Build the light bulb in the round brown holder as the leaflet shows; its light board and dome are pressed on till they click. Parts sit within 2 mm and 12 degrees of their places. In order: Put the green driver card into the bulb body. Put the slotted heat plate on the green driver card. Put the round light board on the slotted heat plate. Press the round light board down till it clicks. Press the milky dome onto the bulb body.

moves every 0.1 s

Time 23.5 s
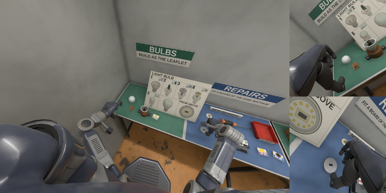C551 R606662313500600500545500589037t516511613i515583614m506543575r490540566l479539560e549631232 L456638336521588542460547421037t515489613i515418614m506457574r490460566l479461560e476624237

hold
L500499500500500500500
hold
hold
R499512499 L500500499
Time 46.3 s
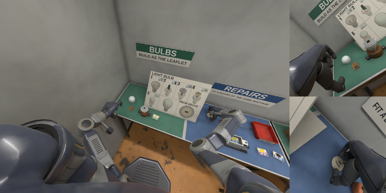C551 R628671342500600500520500598023t516521607i517572607m506544566r490541559l479540554e564620270 L456638336521588542460547421037t515489613i515418614m506457574r490460566l479461560e476624236

R500479499
R500469499500499500500e499496508
R499460499500498500500
R497454497500497500500
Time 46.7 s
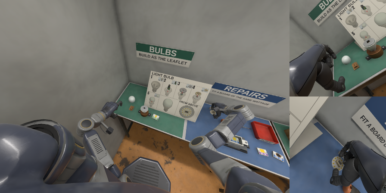C551 R628658342500600501519499598023t516521607i517572607m506544566r490541559l479540554e564618272 L456638336521588542460547421037t515489613i515418614m506457574r490460566l479461560e476624236

R495452492500497500500
R488459479500497500500
R481471466499496500500
R474485459499496501500
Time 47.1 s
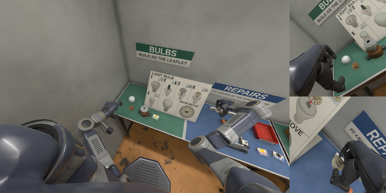C551 R624641334501600500514499599023t516521607i517572607m506544566r490541559l479540554e563619271 L456638336521588542460547421037t515489613i515418614m506457574r490460566l479461560e476624236

R470495457500497501500
R463500463500496501500
R456501473499496501500
R451501488499496500500
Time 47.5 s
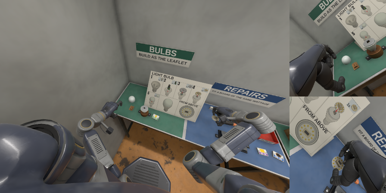C551 R608639319500600500509500600023t516521607i517572607m506544566r490541559l479540554e554627256 L456638336521588542460547421037t515489613i515418614m506457574r490460566l479461560e476624237

R448501501500497500500
R448500509500497501500
R448500513500497501500
R449500515500497501500
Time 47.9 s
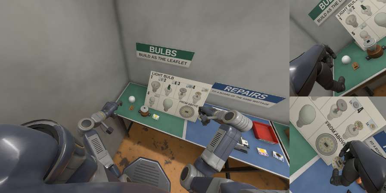C551 R586640322501600500504500600023t516521607i517572607m506544566r490541559l479540554e550630244 L456638336521588542460547421037t515489613i515418614m506457574r490460566l479461560e476624237

R449499514500497500500
R449499514500497500500
R449499514500497500500
R449500514500497501500
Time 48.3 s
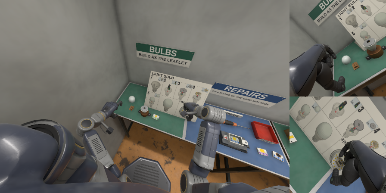C551 R564639329501600500499500600023t516521607i517572607m506544566r490541559l479540554e549630241 L456638336521588542460547421037t515489613i515418614m506457574r490460566l479461560e476624237

R450499515500497501500e492498506
R450499515500497500500e490498509
R449499514501497500500
R449499514501497500500
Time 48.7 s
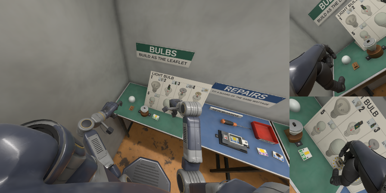C551 R542640336500600500495500600023t516521607i517572607m506544566r490541559l479540554e545630245 L456638336521588542460547421037t515489613i515418614m506457574r490460566l479461560e477624237

R450499514500497500500
R450499514500497500500
R450499514500497501500
R451499514501497501500
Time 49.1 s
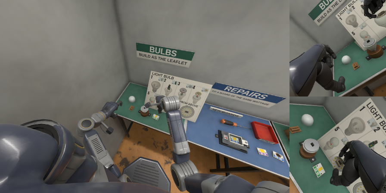C551 R520639342500600500491500600023t516521607i517572607m506544566r490541559l479540554e540627252 L456638336521588542460547421037t515489613i515418614m506457574r490460566l479461560e477624237

R454499513501497500500
R460499511500497500500
R468499508
R478503505501499500500
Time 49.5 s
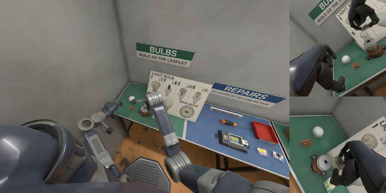C551 R502639348500600499487501599023t516521607i517572607m506544566r490541559l479540554e534624259 L456638336521588542460547421037t515489613i515418614m506457574r490460566l479461560e477624236

R487506503501499500500
R496504501
R500501499
hold
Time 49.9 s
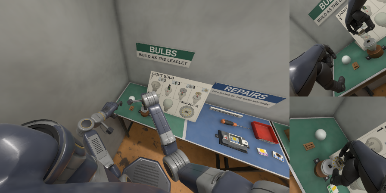C551 R498641349500600500486500599023t516521607i517572607m506544566r490541559l479540554e533623259 L456638336521588542460547421037t515489613i515418614m506457574r490460566l479461560e477624237

hold
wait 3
R502500499
hold
R501499499
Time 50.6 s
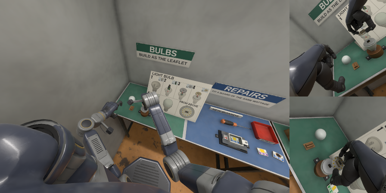C551 R499641349500600500486500599023t516521607i517572607m506544566r490541559l479540554e533623259 L456638336521588542460547421037t515489613i515418614m506457574r490460566l479461560e477624237

hold
hold
R500511499501499501500
R500523500
R500524499
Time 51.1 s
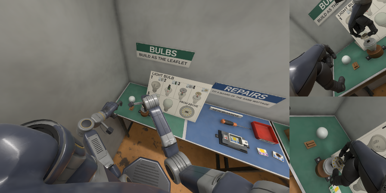C551 R499648349500600501485499599023t516521607i517572607m506544566r490541559l479540554e534624257 L456638336521588542460547421037t515489613i515418614m506457574r490460566l479461560e477624237

R500518499
R500511499
R500507499
R500505499
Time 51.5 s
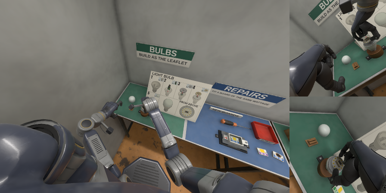C551 R498653349500600501485499599023t516521607i517572607m506544566r490541559l479540554e536625256 L456638336521588542460547421037t515489613i515418614m506457574r490460566l479461560e477624237

R501504499
R501503499
R500503499
hold
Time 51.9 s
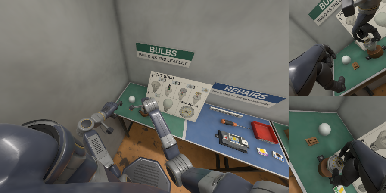C551 R499654349499600501485499599023t516521607i517572607m506544566r490541559l479540554e536625255 L456638336521588542460547421037t515489613i515418614m506457574r490460566l479461560e477624237

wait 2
Rt500501500i500498500
Rt499500500i500499500
Rt500498500i500502500
Rt498497500i499503500
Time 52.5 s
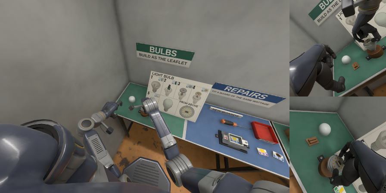C551 R498654349499600501485499599023t516520607i517573607m506544566r490541559l479540554e536625255 L456638336521588542460547421037t515489613i515418614m506457574r490460566l479461560e477624237

Rt500497500i500504500m500500501r500500501l500500501
Rm500500504r500499504l500499502
Rm500500506r500499504l500499504
Rm500500506r500499504l501499504
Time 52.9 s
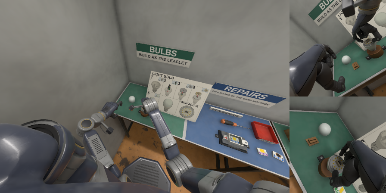C551 R498654349499600501485499599028t516517607i517576607m506543570r490540562l478539556e536625255 L456638336521588542460547421037t515489613i515418614m506457574r490460566l479461560e477624237

R501498499
R501497499m500500502r500500502
R500496499r500500502l500500501
R500496499
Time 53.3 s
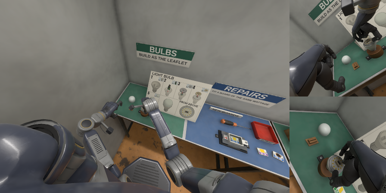C551 R499653349499600501485499599028t516517607i517577607m506543574r490540565l479539559e536625255 L456638336521588542460547421037t515489613i515418614m506457574r490460566l479461560e477624237

R500497499
hold
hold
R502498499t501505500i500496500
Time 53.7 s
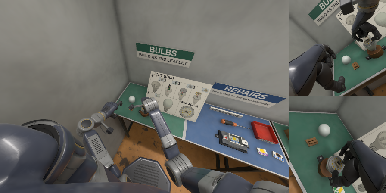C551 R499653349500600501485499599028t516517607i517576607m506543574r490540566l478539559e536625255 L456638336521588542460547421037t515489613i515418614m506457574r490460566l479461560e477624237

R503498500499500499500i500495500e496499501
Ri500495500
Rt500502499i500495500
R501501499
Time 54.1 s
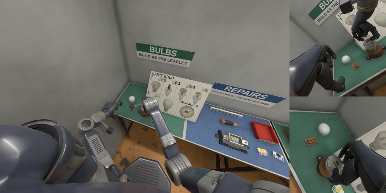C551 R499652349500600500485500599019t517522606i517570607m506543574r490540566l478539559e535625256 L456638336521588542460547421037t515489613i515418614m506457574r490460566l479461560e477624237

R501502499t500501500i500497500
R501506498t500501500i501497499
R501510497t501511497i502488495m500500498r500501498l501500498
R501511497t500502500i500498500m500500501r500501500l501500500
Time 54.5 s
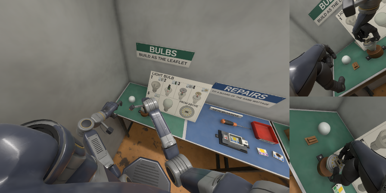C551 R499655349500600501485499599010t517527604i518562604m506543573r490540565l479539558e535625255 L456638336521588542460547421037t515489613i515418614m506457574r490460566l479461560e477624237

R501514496t501508499i501495499m500500499r500500498l500500499
R502517495t501510498i501492498m500500497r500500497l500500497
R502520495t501506500i500495500l501500497
R503522494t501503501i500496501m500500497r500500497l501501497
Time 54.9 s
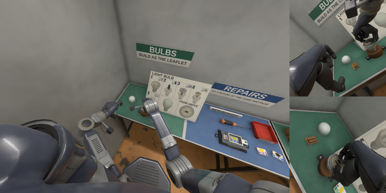C551 R499655350499600503485497599006t516532603i518563604m506543570r490540562l479539556e536626255 L456638337521588542460547421037t515489613i515418614m506457574r490460566l479461560e477624238

R503524494t501500502i500497502m500500497r500500497l501501498
R503526494t501498503i500498502m500500497l500500498
R503528494t501496503i500498502m500500497r500501497l500500498
R503529494i500499502m500501498r500501498l500501499
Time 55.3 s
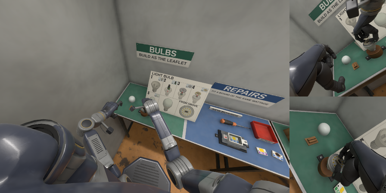C551 R499655350498600504486496599007t516532602i518563604m506544566r490541559l479540553e536626255 L456638337521588542460547421037t515489613i515418614m506457574r490460566l479461560e477624238

R504529494t501496504i500500503m500501500r500501500l500501500
R504529493t501496505m500500502r500500502l500500502
Ri499500504m500500503
Rt501495505r500500502l500499502
Ri499501504m500500502r500500502l501499502
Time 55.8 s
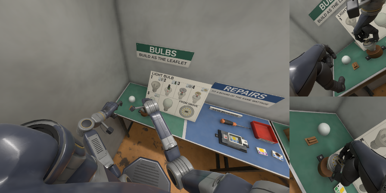C551 R499655350498600504485495599008t516531601i518563603m506544569r490541561l478540555e536626255 L456638337521588542460547421037t515489613i515418614m506457574r490460566l479461560e477624238

Rm500500502r500500502
R503529493r500500502l501500502 Lt501502502i501497503m500500504
Rm500500502l500500501 Lt503508508i503489509m499495522
Lt503515510i505482510m498473543
Lt498518507i505485506m499448544
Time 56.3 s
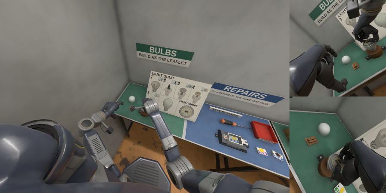C551 R499655350498600504486495599008t516531601i518563603m506544571r490541563l479539557e536626255 L456638337521588542460547421056t517498621i518404623m505450600r490460566l479461560e477624238

Lt498513502i506493502m500446525
Lt498507500i504496500m502466506
Li502497499m502484499
hold
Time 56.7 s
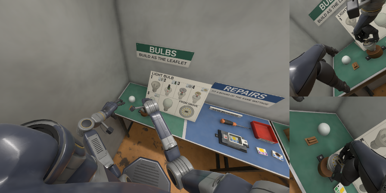C551 R499655350498600504486495599008t516531601i518563603m506544572r490541563l479539557e536626255 L456638337521588542460547421096t515512623i523396625m506396625r490460566l479461560e477624238

Rt501496504 Li500501500m500501500
R502523495t500498502i499500502 Lt500492501i501508500m500512500
R501514498t500500501i500500501 Lt500491501i501509500m500512500
R500505501t500498500i500502500 Lt500493501m500505500
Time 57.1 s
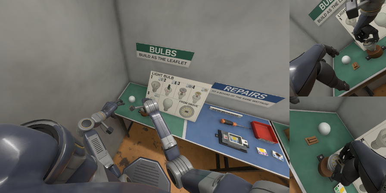C551 R499655350499600502485497599008t516530600i519563602m506544572r490541563l479539557e536626255 L456638336521588542460547421085t515505624i524405626m506404625r490460566l479461560e477624238

R499497502t500497502i500503501 Lt500494500m500503500
R499489502i499503501 L501500506498496498500t500492501i500501500m500505500
R499481501t499499500 L502500514495490494500t501477501i499509501m500513500r500499498l500500498
R500473498502500501500 L502501519493486492500t500500499i499500500m500499500r500500501l500501500
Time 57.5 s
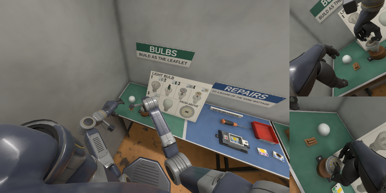C551 R499651350500600500485500599012t516528602i518566603m506544572r490541563l479539557e534625256 L457638339522589540468545417068t515493625i524410626m506411625r490460565l479461559e476624237

R501464497505501501500t500498501i499503502m500500501r500500501l500500501 L502502521492485491500t500506499i500497499r500500501l500500501
R508463489508501501500t501496503i499504503m500500502r500500502l500500502 L502501522492485491500l500500501
R517468477510502501500t501496504i499504503 L502501522492485491500m500498500
R526480466511502501500i499503502 L503502521493485491500
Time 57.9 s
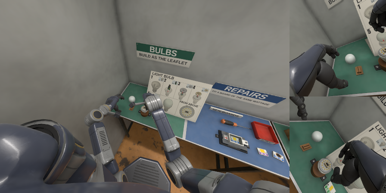C551 R502637345499599511487489599017t516524604i517569606m506544573r490541565l478539559e537626252 L457639349526591534493536407077t515499624i524407625m506407625r490460566l479461560e469627240

R533492460510502501500t500498502m500500501r500499501 L503501520493485491500t500501500
R536499457509502501500i500501501 L503501521492485491500
R536502457509501501500 L502501522492485491500
R535502457509501501500 L502503522492485491500
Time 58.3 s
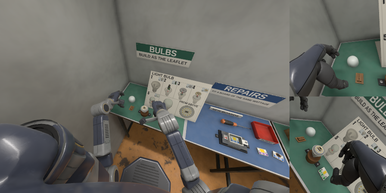C551 R517634329498597526490474596020t516523606i517571607m506544574r490540566l478539559e553631230 L458640359530591529518524405078t515500624i524407625m506407625r490460566l479461560e456630248

R535502457509502501500 L503505522492485491500
R534501458509502501500e549478438 L505511524492484491500
R534501460508502501500e547468439 L508517526493484491500
R531501464507502500500 L510521526494487492500e470493531
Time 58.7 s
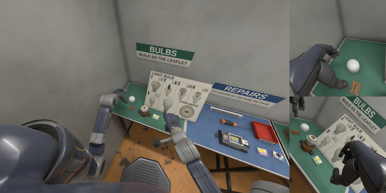C551 R530634313497593538493462592020t516522606i517571607m506544574r490540566l478539559e574622203 L460644368535590526539511408078t515500624i524407625m506407625r490460566l479461560e439630260

R525502469506501500500 L510524524496490494500e479493527
R519502475505501500500 L508522518497493496500
R514501481504501500500 L506517512498495497500
R508500488 L503510507499497498500
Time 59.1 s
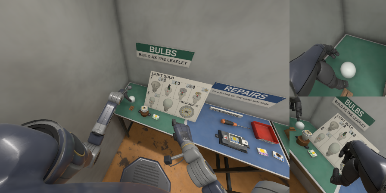C551 R540634301498589546495453588020t516522606i517571607m506544574r490540566l478539559e580607184 L465654378539589525552501414078t515500624i524407625m506407625r490460566l479461560e432628270

R503500495501500500500 L502504502
R501501499 L500500500500499499500
L500500499
R500500499 L500500499500500500500
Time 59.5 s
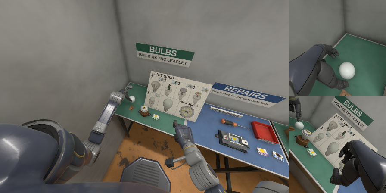C551 R541635300497588547495453588020t516522606i517571607m506544574r490540566l478539559e580605182 L465655379540588525553500415078t515500624i524407625m506407625r490460566l479461560e432627271

hold
hold
R499500498 L500499499
hold
hold
